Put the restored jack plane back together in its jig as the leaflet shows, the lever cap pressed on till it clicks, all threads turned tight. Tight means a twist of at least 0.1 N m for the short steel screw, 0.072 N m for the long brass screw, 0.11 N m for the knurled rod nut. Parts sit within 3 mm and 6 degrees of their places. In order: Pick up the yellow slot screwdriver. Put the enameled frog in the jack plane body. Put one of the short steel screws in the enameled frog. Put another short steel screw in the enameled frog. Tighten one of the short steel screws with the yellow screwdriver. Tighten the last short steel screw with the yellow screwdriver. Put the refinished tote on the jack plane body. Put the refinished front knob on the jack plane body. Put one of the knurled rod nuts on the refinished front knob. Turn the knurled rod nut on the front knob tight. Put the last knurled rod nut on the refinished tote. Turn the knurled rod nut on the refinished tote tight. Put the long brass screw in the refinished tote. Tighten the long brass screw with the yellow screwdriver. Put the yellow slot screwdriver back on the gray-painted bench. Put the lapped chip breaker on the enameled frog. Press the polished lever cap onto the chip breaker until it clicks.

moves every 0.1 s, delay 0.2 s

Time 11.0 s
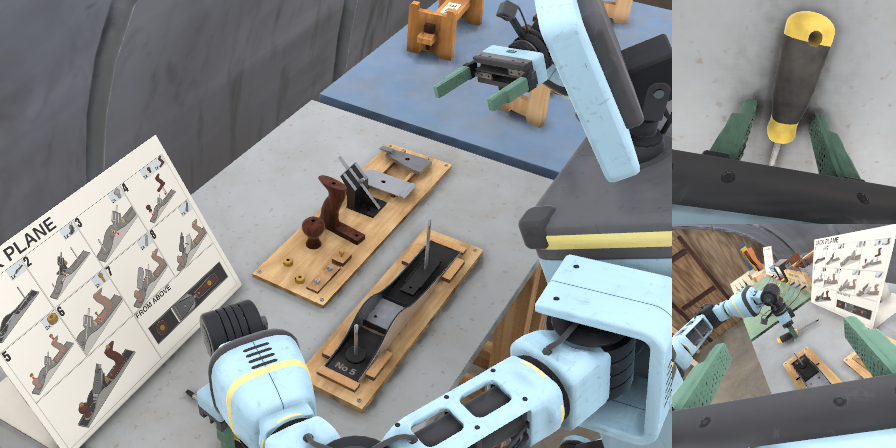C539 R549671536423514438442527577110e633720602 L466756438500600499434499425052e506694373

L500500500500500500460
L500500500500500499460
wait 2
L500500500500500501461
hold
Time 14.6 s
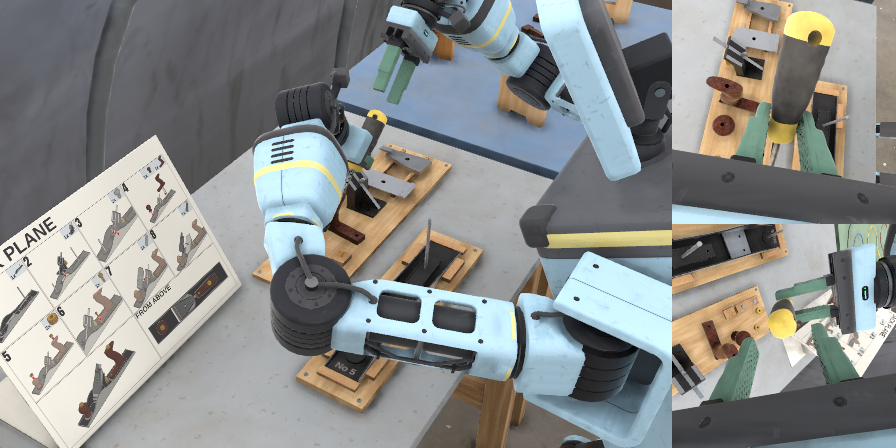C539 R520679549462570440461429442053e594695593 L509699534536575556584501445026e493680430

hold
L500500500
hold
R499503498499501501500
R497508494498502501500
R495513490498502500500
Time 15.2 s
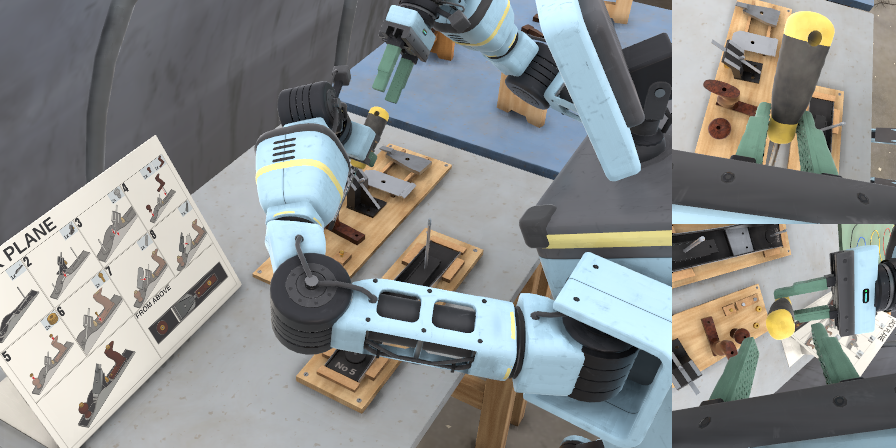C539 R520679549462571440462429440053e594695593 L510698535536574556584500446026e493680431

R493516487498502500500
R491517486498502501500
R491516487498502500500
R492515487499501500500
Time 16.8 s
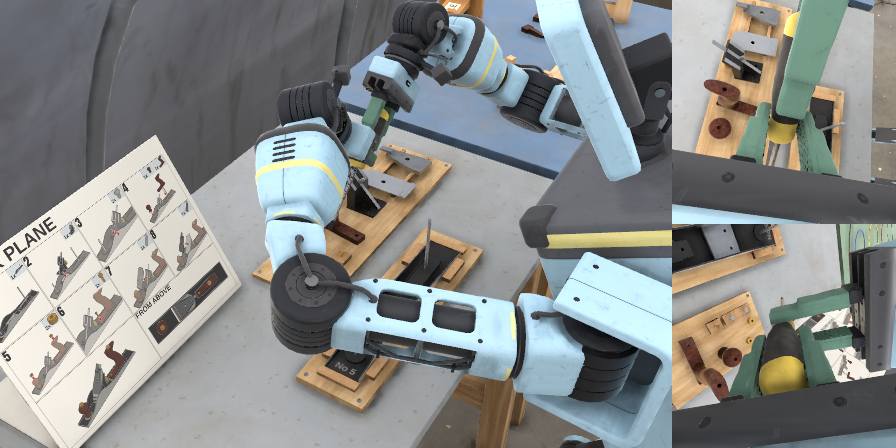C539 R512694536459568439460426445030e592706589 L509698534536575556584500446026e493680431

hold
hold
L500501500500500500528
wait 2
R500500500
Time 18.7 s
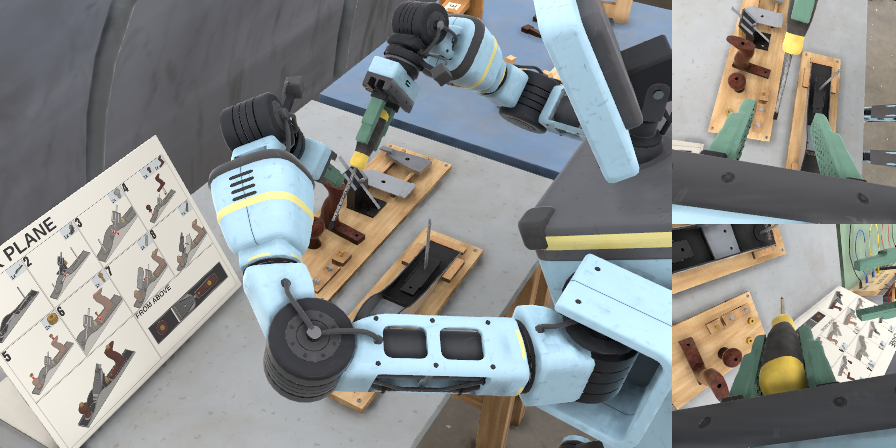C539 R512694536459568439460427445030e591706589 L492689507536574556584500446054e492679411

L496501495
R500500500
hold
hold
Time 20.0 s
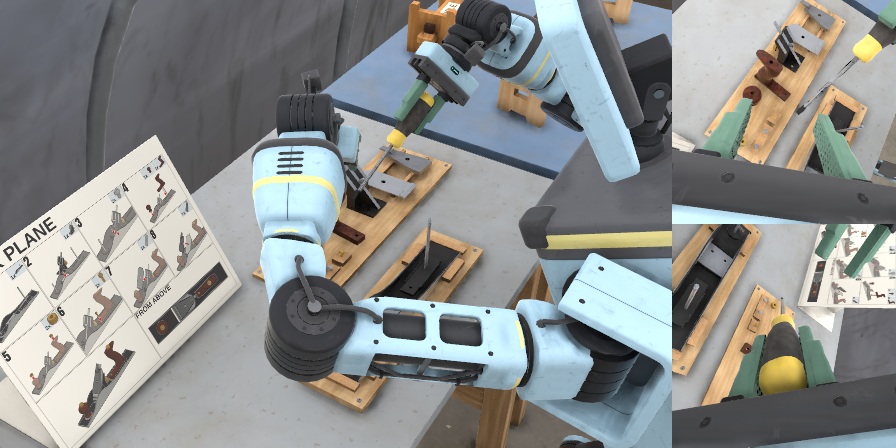C539 R531693551438561450428431504030e614712601 L498694528511575565599498485061e492676417

R533500526482535488500 L518510547500475500503
R533500526482534488500 L516514545499474500500
R533500527482534487500 L515519542499473501500
R535501528482534487500 L514527538500473501500
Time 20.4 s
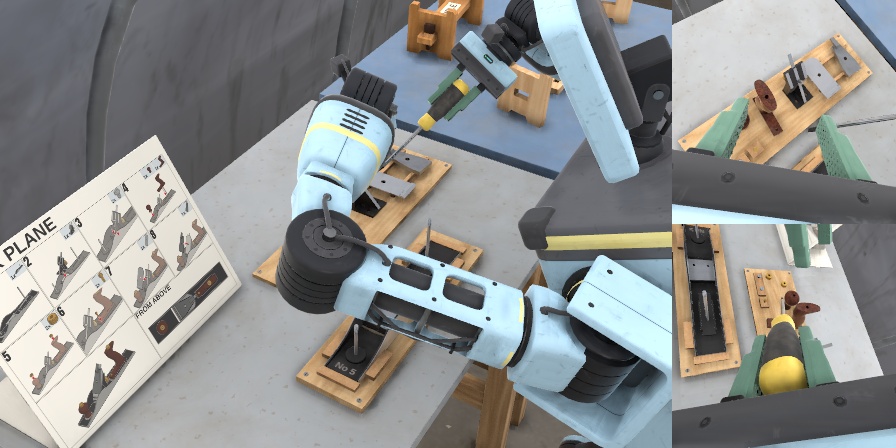C539 R545693563428562469434452558030e634711606 L505699548487576564598498522067e496668436

R537501528482534488500 L513534534500473501500
R537501527483533489500 L510540527500474500500
R536501526484530490500 L508544522500474500500
R528500520488522492500 L506544518499476501500
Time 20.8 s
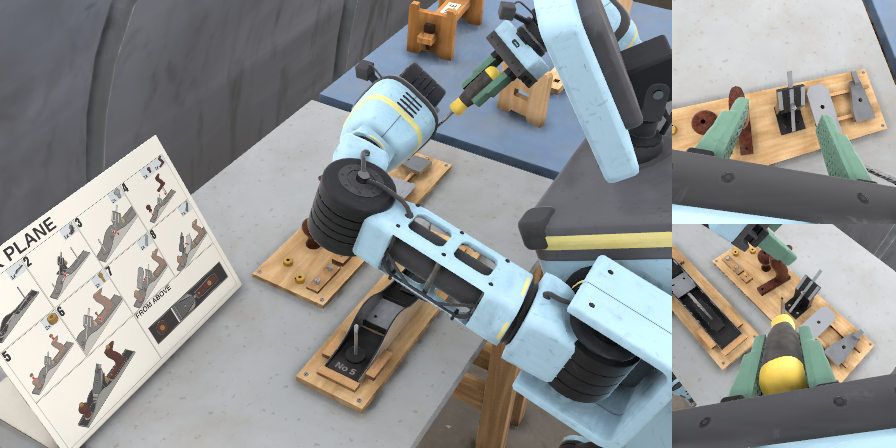C539 R561693575430570489468483593030e652704607 L511711565463576553581499558067e505667460

R519500513493514495500 L506541515499479501500
R509500507497507498500 L504532510500484500500e523516526
L503521506500490500500
L501510503500495500500
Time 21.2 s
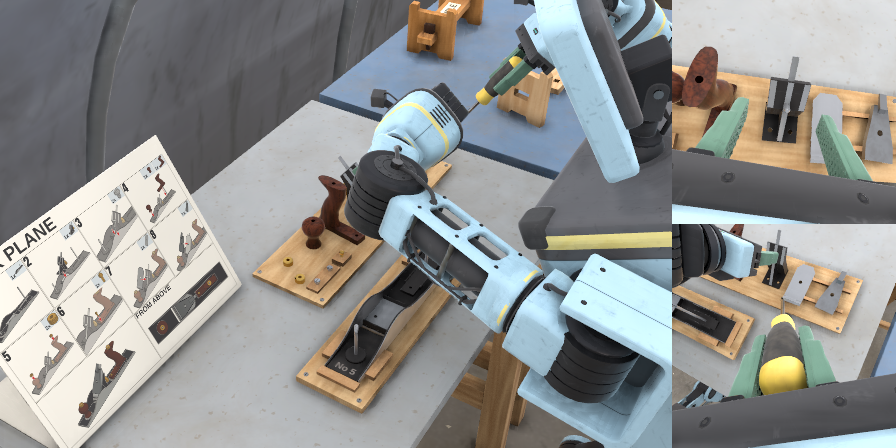C539 R572694584435576497496500600030e666697606 L514730572448577537558499582067e517676479

hold
hold
hold
L497506502
L494511505
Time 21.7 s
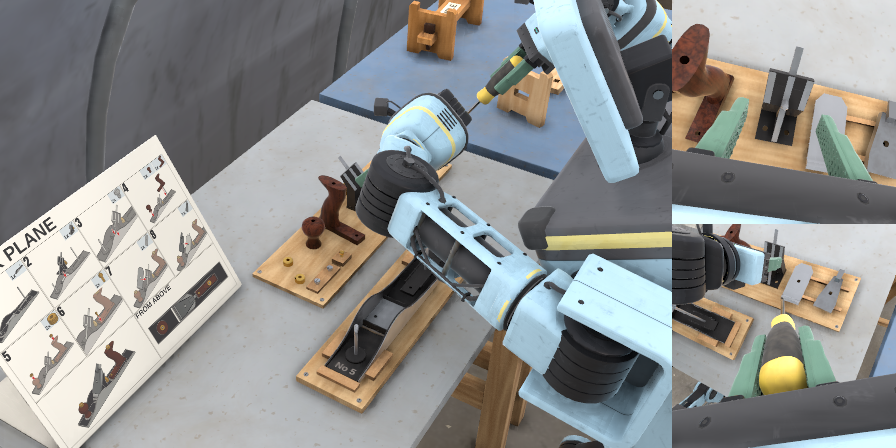C539 R572694584435576498497500600030e667696605 L514734574445577534552499586067e521679483

L492514507
L490514508500501501500
L490515507
L491514506
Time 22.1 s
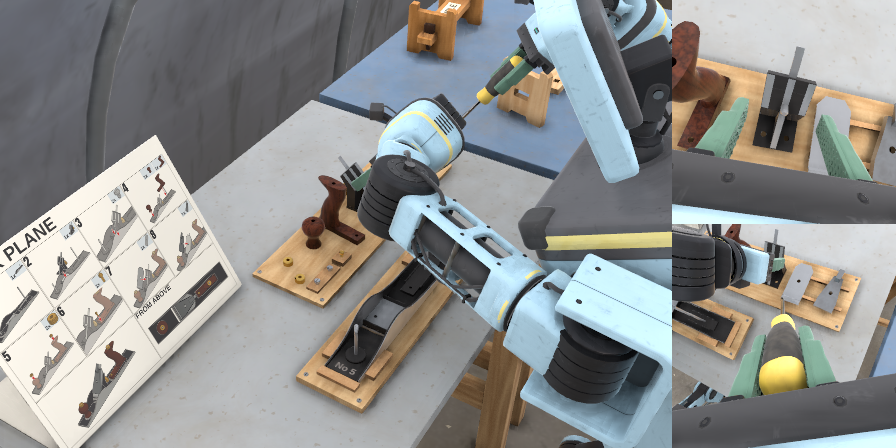C539 R572694584435576498497500600030e667696605 L512738575445577534552499586067e522682484

L492512505
L493509504
L496505503
hold
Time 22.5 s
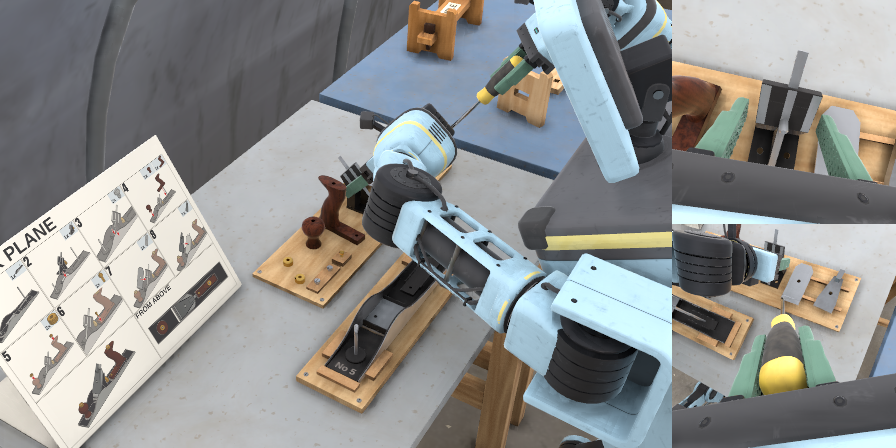C539 R572694584435576498497500600030e667696605 L508744578445576534553500585067e524686486

hold
L500500500500500500460
L500500500500500500460
L500500500500500500460
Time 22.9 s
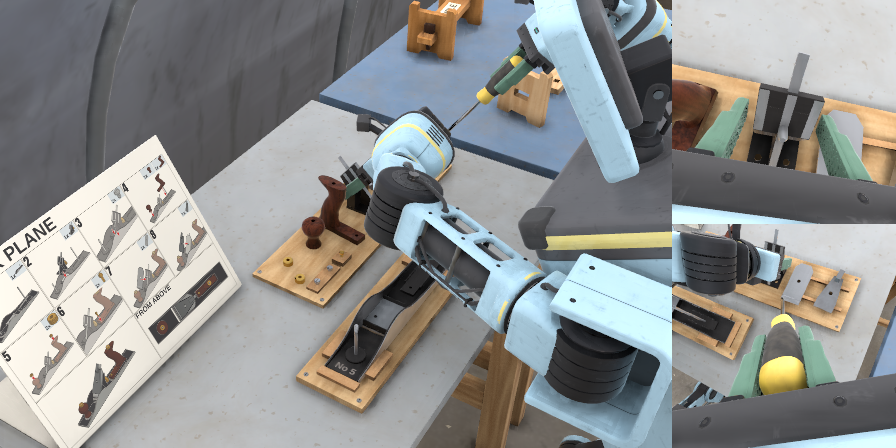C539 R572694584435576498497500600030e667696605 L507745579445576534553500585067e524687486

L500500500500500500460
L500500500500500500490
L500500500500500500490
L500500500500500500490
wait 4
L500492500
L500483499
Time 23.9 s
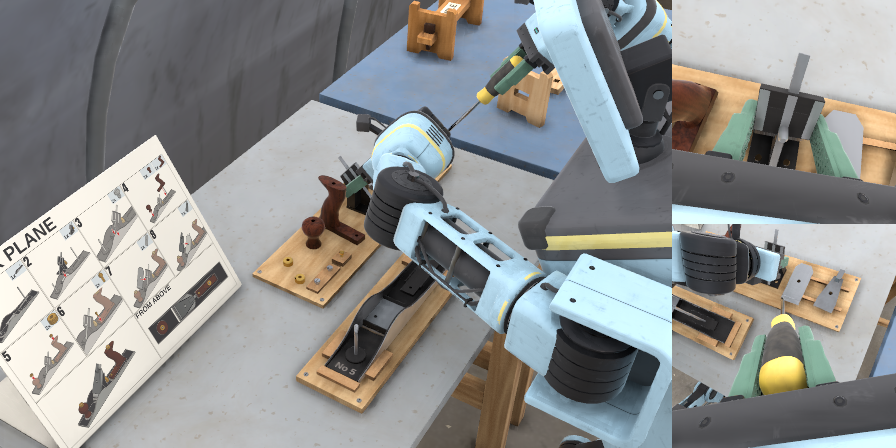C539 R572694584435576498497500600030e667696605 L507745579445576534553500585050e524687486

L500471496500502500500
L502464491500505500500
L504470479500512500500
L506482468500518500500
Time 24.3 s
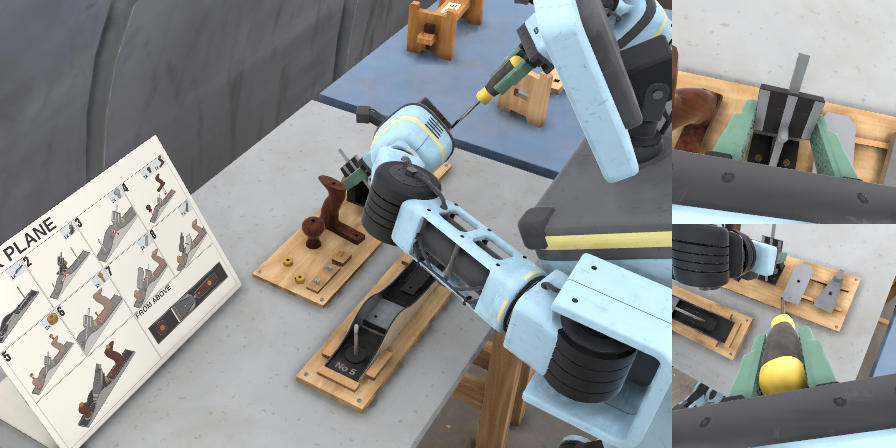C539 R572694584435576497497500600030e667696605 L507739578446576535554500584050e523684485

R500500499 L507489460500523500500
L509493456500527499500e462486444
L511495453500530499500
L512495452500530500500
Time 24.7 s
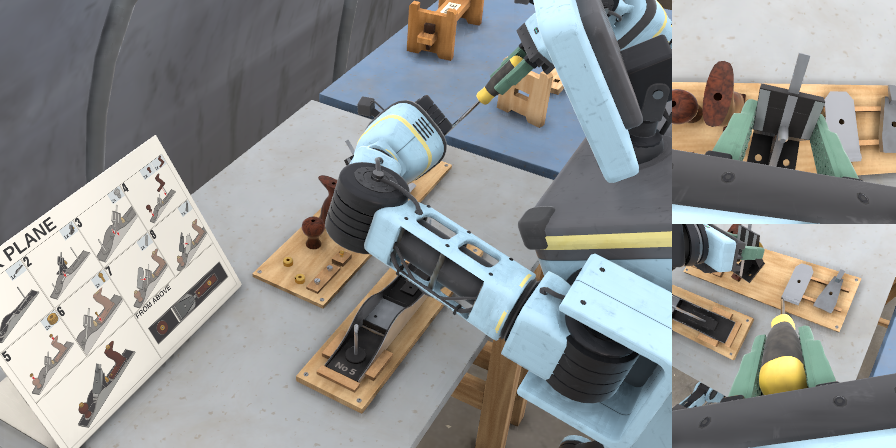C539 R572694584435576497497500600030e667696605 L509729566456576547573500568050e509675469

L513496451500531500500
L513496451500531500500
L512495451500531499500e488497438
L512495450500531499500e494497442
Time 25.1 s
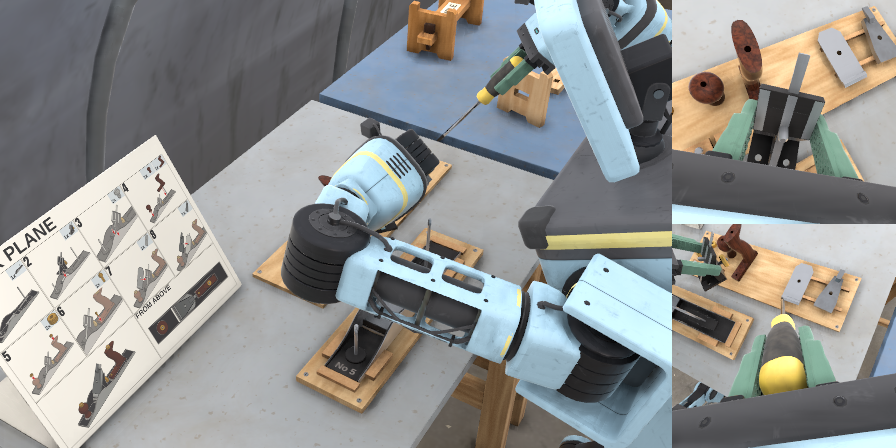C539 R572694584435576497497500600030e668696605 L515727545481576562596500529050e496673441

L512495451500530500500
L512496451500529500500
L511496453500528499500
L510498455500526499500
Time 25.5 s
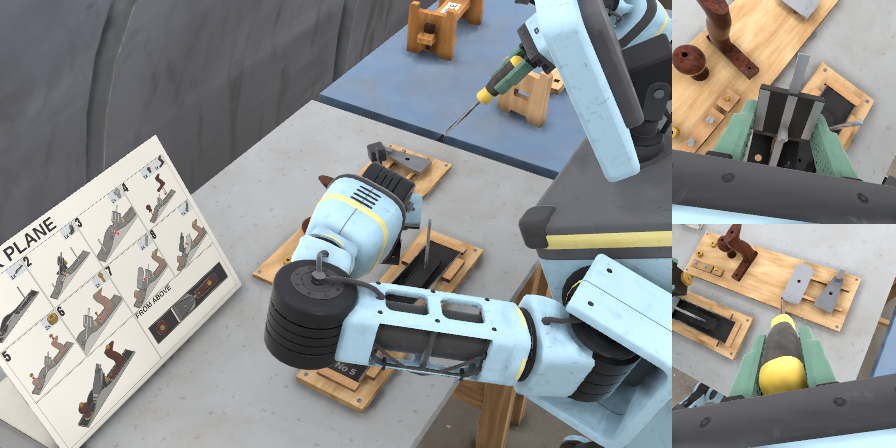C539 R572694584435576497497500600030e668696605 L520725524510576564599501484050e493673416

L508503466500519500500
L504510483500509500500
L501511495500503499500
hold
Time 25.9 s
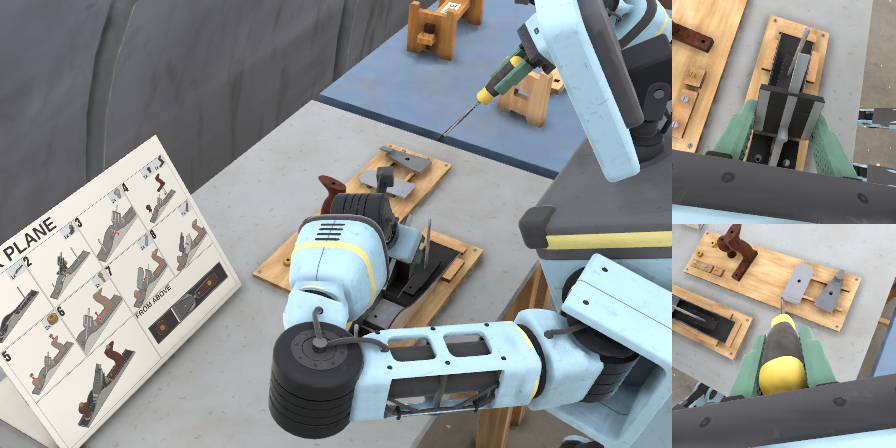C539 R572694583435576498497500600030e668696605 L525725505532576556587501450050e495679399

L500501500
hold
hold
L498503500
L496507501500500501500
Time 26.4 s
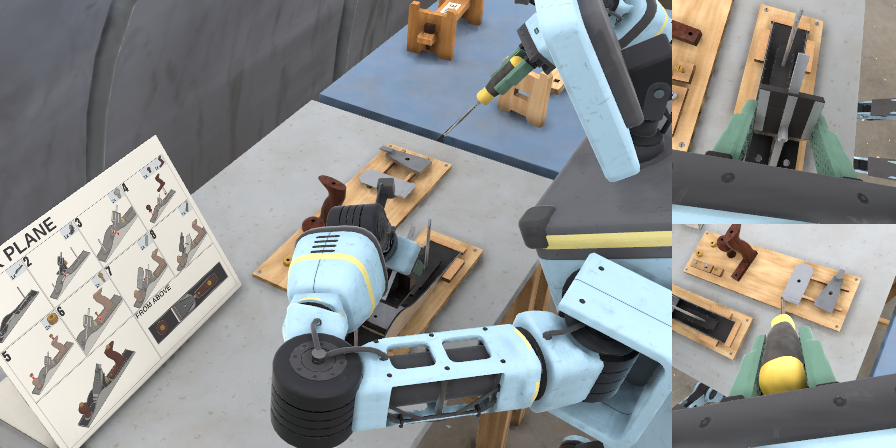C539 R572694584435576498497500600030e668696605 L525728504534576555585500448050e495681398

L496509501
L498509500
L500509499
L500508499
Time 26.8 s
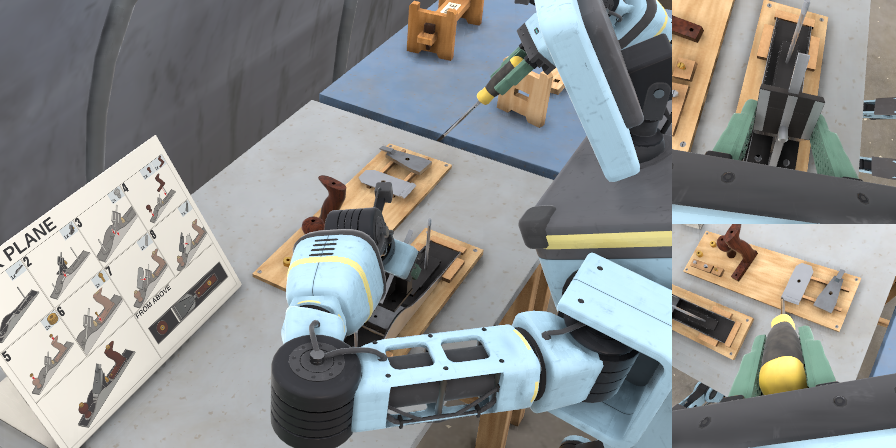C539 R572694584435576498497500600030e668696605 L524731504533577555585501448050e494682398

L500505500
hold
hold
hold
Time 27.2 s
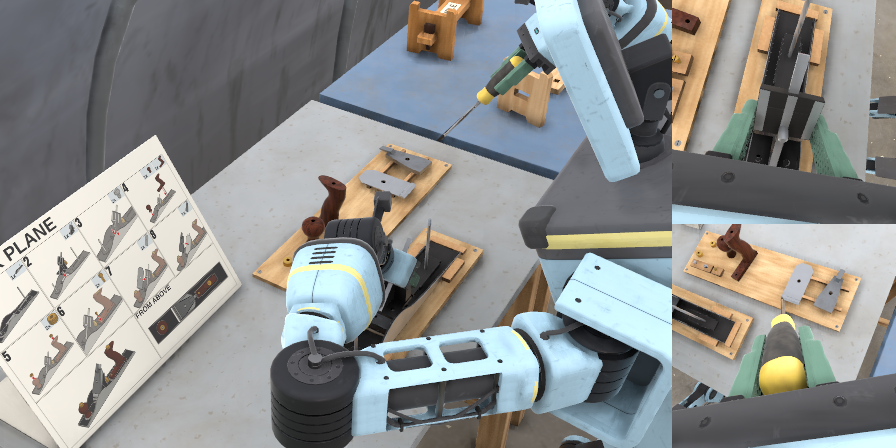C539 R572694584435576498497500600030e668696605 L524735504533577555585501448050e494684398

L500504500e500498502
L500510500
L501512499
L501512499
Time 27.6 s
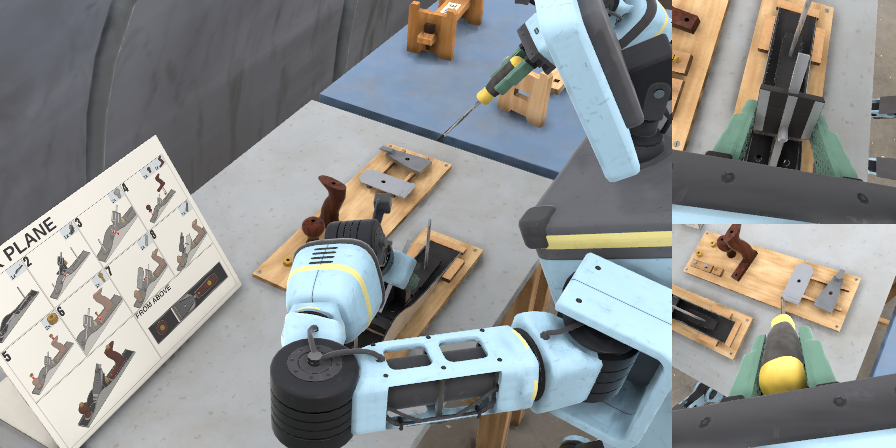C539 R572694584435576498497500600030e668696605 L524737504533577555585501448050e494683399

L500510499
L500507500
L500503500
hold
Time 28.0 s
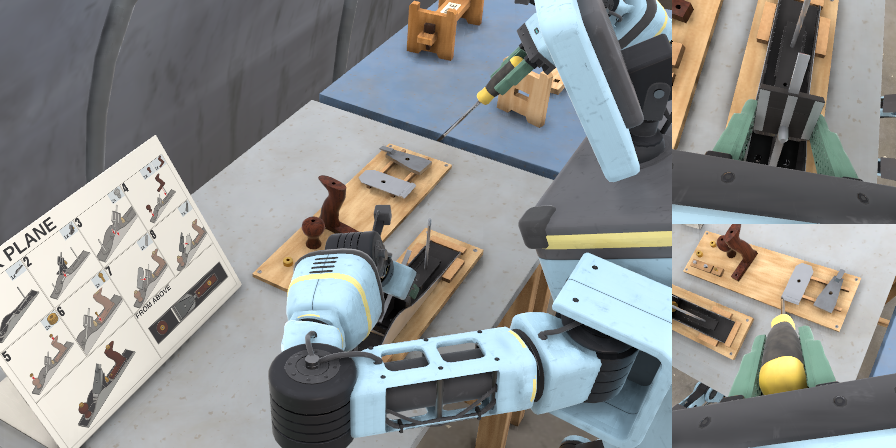C539 R572694584435576498497500600030e668696605 L524742504533577555585501448050e494686399

hold
L500501500500500500514
hold
hold
hold
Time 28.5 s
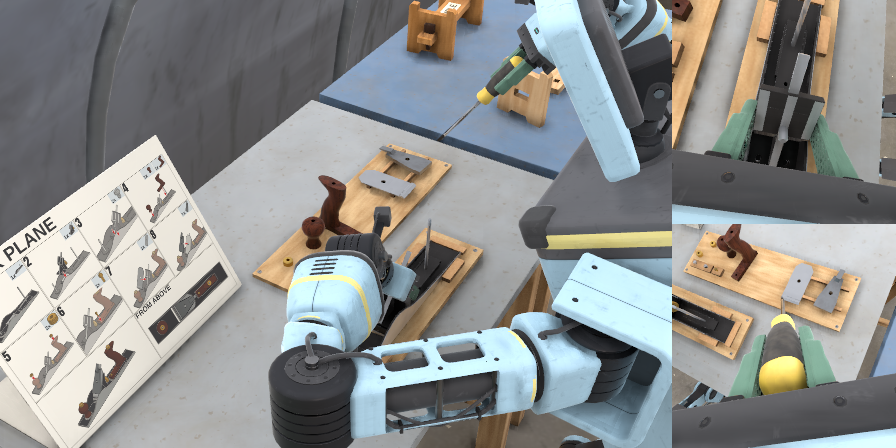C539 R572694584435576498497500600030e668696605 L524742504533576555585501448058e494686399

L499496499
L497489496
L495479493499499500500
L492469490499498499500
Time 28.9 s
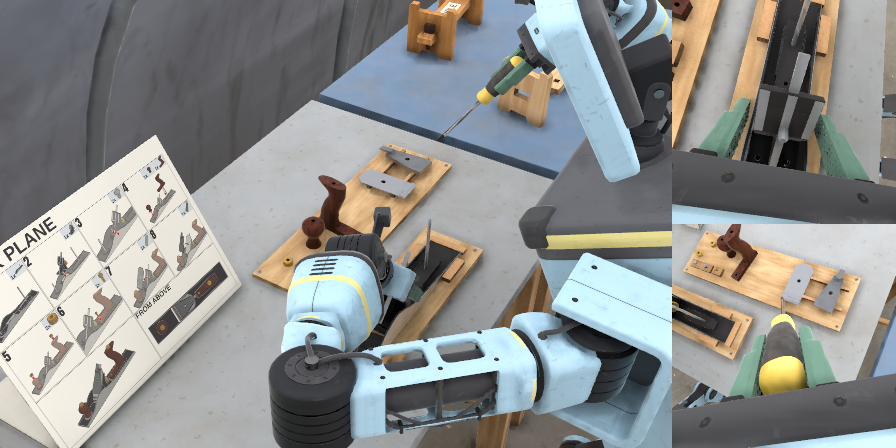C539 R572694584435576498497500600030e668696605 L524742504533577555585501448064e494686399

L487469493497490497500
L481477502492476495500e502480498
L478489511489467493493e499477510
L479500514488464492500e498479517
